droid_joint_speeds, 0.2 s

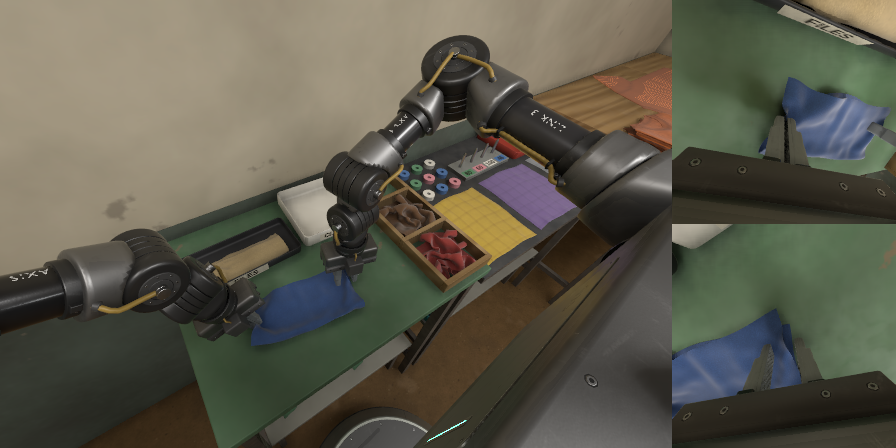R joints 98 10 -120 111 -61 -3 28, 436 -94 14, 0 0 -100, -32 -95 0, 29. L joints 98 29 -124 114 -40 -2 -13, 461 126 23, 0 -34 -94, -7 -94 34, 3. Torso joints 755. Base. Camera 161 175 615, 52 -43 -74, -60 -80 5

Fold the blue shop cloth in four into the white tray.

[-0.01, -0.02, 0.01, 0.04, -0.01, -0.03, 0.05, 0.74, 0.00, 0.00, 0.00, 0.00, 0.00, 0.00, 0.00, 0.95, 0.000, 0.000, 0.000, 0.00]
